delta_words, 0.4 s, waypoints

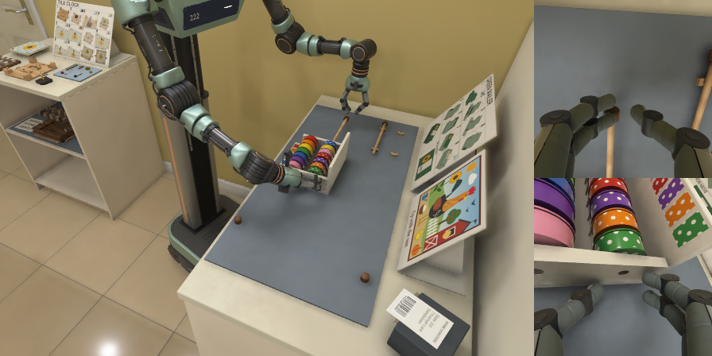R 133 740 818, 69 62 38, 72 -50 -49, 42, tips 0 -30 145, 12 28 147, -12 29 147. L 338 700 1217, 0 100 0, 91 0 -42, 15, tips 0 17 145, 12 -16 147, -12 -16 146. Base. Camera 782, 0 66 76, 100 0 0

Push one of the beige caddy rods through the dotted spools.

R away 2 tipaway 0 open 1t500499501i500500500m500500500 L right 8 down 28 away 12 cw 1t500500500i500501500m500501500 B500500500
